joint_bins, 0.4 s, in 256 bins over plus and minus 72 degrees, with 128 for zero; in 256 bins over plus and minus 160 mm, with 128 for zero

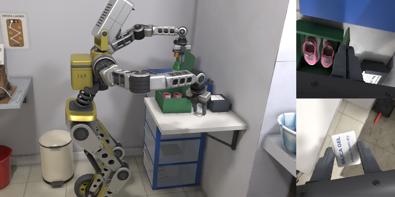R joints 116 71 -115 93 -76 70 -17, 490 -381 140, 28 20 -94, 58 -81 0, 41. L joints 116 19 -119 49 -54 90 -69, 582 179 232, 1 -9 -100, 100 -5 1, 2. Torso joints 343. Base. Camera -99 -1594 722, 24 90 -37, 97 -24 5

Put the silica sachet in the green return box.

127 125 128 127 129 127 128 82 129 134 127 132 127 127 129 0 128 123 128 125
